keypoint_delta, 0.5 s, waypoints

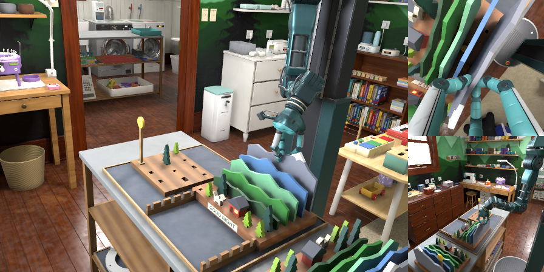R 284 474 998, -2 100 -1, 81 2 59, 3, tips 0 -16 152, 5 3 148, -5 3 148. Base. Camera 645, 3 39 92, 100 -6 0

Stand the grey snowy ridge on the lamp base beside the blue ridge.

R500509501479500484521501515t500532479i472484473m528484473 B500500500
